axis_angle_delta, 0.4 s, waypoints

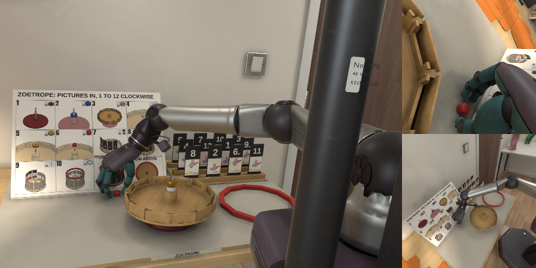R 530 469 27, 13 7 -99, -49 87 0, 29, tips 15 25 125, 24 68 126, 6 69 125, -10 40 66, -21 39 60. Base. Camera -407 314 460, 96 -7 -26, -5 -100 8

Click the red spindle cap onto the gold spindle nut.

position: 0.1 0.0 -0.2; rotation: -0.68 -0.73 -0.05 0.2; gripper: 1.8; thumb: 0.0 0.6 0.0; index: 0.0 -0.6 0.0; middle: 0.0 -0.5 0.0; ring: 0.0 0.0 0.0; little: 0.0 0.0 0.0
